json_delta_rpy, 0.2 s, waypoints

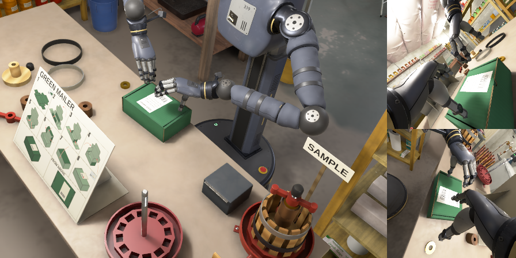R 463 -101 154, 0 -10 -100, 17 98 -10, 96, tips 15 -12 123, 21 102 125, 4 107 125, -12 107 122, -28 104 102. L 479 51 136, 55 -37 -75, -48 59 -65, 95, tips 20 23 118, 21 -86 126, 4 -86 125, -12 -85 122, -28 -88 109. Base. Camera 1146 917 1140, -47 -50 -73, -79 61 10

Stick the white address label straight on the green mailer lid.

{"right": {"position": {"x": 1.1, "y": -36.0, "z": 28.9}, "rotation": {"roll": -0.1, "pitch": 0.2, "yaw": 0.0}, "thumb": {"thumb_x": 0.1, "thumb_y": 0.0, "thumb_z": -0.1}, "index": {"index_x": 0.1, "index_y": 3.9, "index_z": -1.6}, "middle": {"middle_x": 0.1, "middle_y": 0.3, "middle_z": -0.1}, "ring": {"ring_x": 0.1, "ring_y": 0.3, "ring_z": 0.0}, "little": {"little_x": -0.1, "little_y": -0.3, "little_z": -0.1}}, "left": {"position": {"x": -11.7, "y": 15.4, "z": 28.9}, "rotation": {"roll": 0.1, "pitch": 0.0, "yaw": 0.0}, "grip": 1.00, "thumb": {"thumb_x": -2.0, "thumb_y": -6.0, "thumb_z": 3.0}, "index": {"index_x": 0.0, "index_y": -16.3, "index_z": -1.2}, "middle": {"middle_x": 0.0, "middle_y": -19.0, "middle_z": 0.0}, "ring": {"ring_x": 0.0, "ring_y": -22.0, "ring_z": -1.0}, "little": {"little_x": 1.0, "little_y": -12.0, "little_z": -5.0}}, "base": {"forward": 0.1, "left": 0.0, "turn_left": 0.0}}
